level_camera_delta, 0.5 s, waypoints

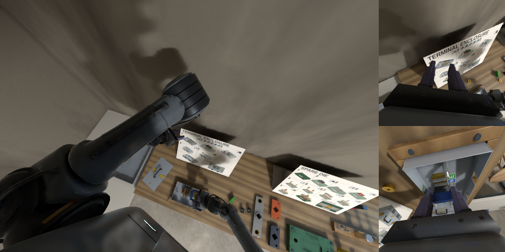R 31 971 -60, -50 85 18, -34 0 -94, 45. L -55 681 265, 55 75 36, 56 -1 -83, 32. Base. Camera 1018, 0 90 43, 100 0 0

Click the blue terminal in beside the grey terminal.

R500517500500500499490 L500500500500500500500 B500500500
